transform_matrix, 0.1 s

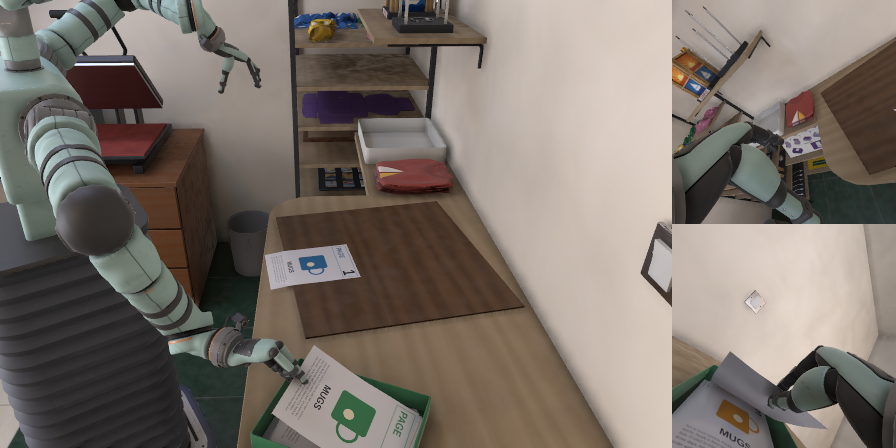R 230 -664 91, 49 -60 -63, 21 -62 75, 0, tips 12 32 106, 14 44 106, 6 37 58. L 465 38 366, 0 0 -100, -100 0 0, 81, tips 13 10 103, 18 -89 104, 3 -90 105. Base. Camera -56 -1208 722, 47 73 -49, 84 -54 0
right matrix: 0.846 0.209 0.490 0.230 0.501 -0.623 -0.600 -0.664 0.180 0.753 -0.633 0.091; gripper: 0.000; thumb: 0.012 0.032 0.106; index: 0.014 0.044 0.106; middle: 0.006 0.037 0.058
left matrix: 0.000 -1.000 0.002 0.465 -1.000 0.000 0.000 0.038 0.000 -0.002 -1.000 0.366; gripper: 0.081; thumb: 0.013 0.010 0.103; index: 0.018 -0.089 0.104; middle: 0.003 -0.090 0.105
base: 0.000 0.000 0.000

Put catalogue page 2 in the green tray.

right matrix: 0.855 0.246 0.457 0.231 0.490 -0.669 -0.558 -0.663 0.168 0.701 -0.693 0.062; thumb: 0.012 0.040 0.104; index: 0.014 0.038 0.104
left matrix: 0.000 -1.000 0.002 0.466 -1.000 0.000 0.000 0.038 0.000 -0.002 -1.000 0.365
